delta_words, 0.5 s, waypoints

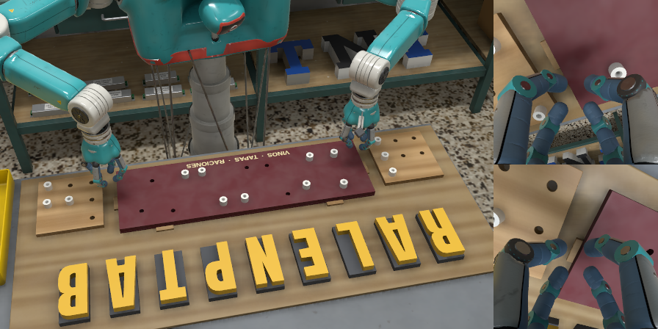R -319 1034 945, -1 100 0, 98 1 -20, 27, tips 0 -20 123, 19 0 123, 0 20 123, -20 0 123. L 268 1031 1058, 0 100 0, -84 0 -55, 26, tips 0 20 123, 20 0 123, 0 -20 123, -20 0 123. Base. Camera 1115, 0 73 69, 100 0 0

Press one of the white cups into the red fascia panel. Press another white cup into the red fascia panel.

R left 92 near 28 tipaway 0 close 1t500501500i500500499m500500500r500500500 L right 67 down 2 away 54 tipaway 0 open 1t500500500i500500500m500501500r499500500 B500500500
